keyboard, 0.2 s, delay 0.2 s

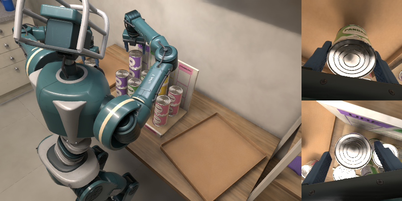R -40 632 1032, 6 96 27, 98 -1 -20, 81. L -314 800 1119, 2 100 -3, 96 -3 -28, 74. Base. Camera 914, 5 70 72, 100 -7 0

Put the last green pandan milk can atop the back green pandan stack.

R> r15 s32 i3 e5 j6 z11 L> d28 r27 s26 k8 q14 l4 x10
